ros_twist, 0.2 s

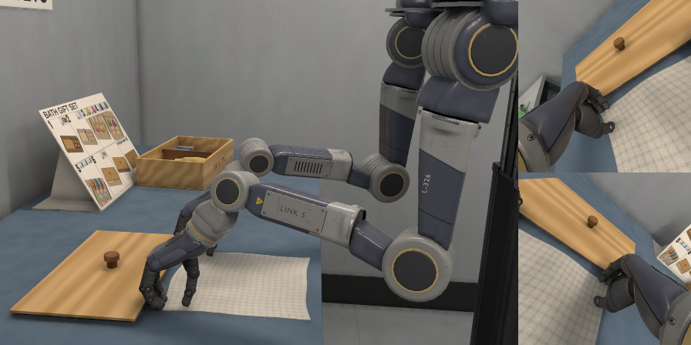R 515 -106 17, 4 4 -100, 100 2 4, 29, tips 14 19 125, 21 62 125, 4 64 125, -12 65 122, -27 67 110. L 513 113 16, 0 -1 -100, -100 -2 0, 26, tips 14 -23 125, 21 -64 125, 4 -64 125, -13 -65 122, -27 -67 109. Base. Camera 286 958 475, 9 -96 -26, -100 -10 2

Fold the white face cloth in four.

right_twist: {linear: {x: 0.012, y: -0.001, z: 0.001}, angular: {x: 0.00, y: 0.00, z: 0.00}}
right_gripper: {position: 0.013}
right_thumb: {thumb_x: 0.000, thumb_y: 0.000, thumb_z: 0.000}
right_index: {index_x: 0.000, index_y: -0.014, index_z: 0.004}
right_middle: {middle_x: 0.000, middle_y: -0.016, middle_z: 0.000}
right_ring: {ring_x: 0.000, ring_y: -0.016, ring_z: 0.000}
right_little: {little_x: -0.001, little_y: -0.026, little_z: 0.000}
left_twist: {linear: {x: 0.016, y: 0.001, z: 0.001}, angular: {x: 0.00, y: 0.00, z: 0.00}}
left_gripper: {position: 0.010}
left_thumb: {thumb_x: 0.000, thumb_y: 0.020, thumb_z: 0.001}
left_index: {index_x: 0.000, index_y: 0.015, index_z: 0.000}
left_middle: {middle_x: 0.000, middle_y: 0.016, middle_z: 0.000}
left_ring: {ring_x: 0.000, ring_y: 0.016, ring_z: 0.000}
left_little: {little_x: 0.000, little_y: 0.016, little_z: 0.000}
cmd_vel: {linear: {x: 0.000, y: 0.000}, angular: {z: 0.00}}
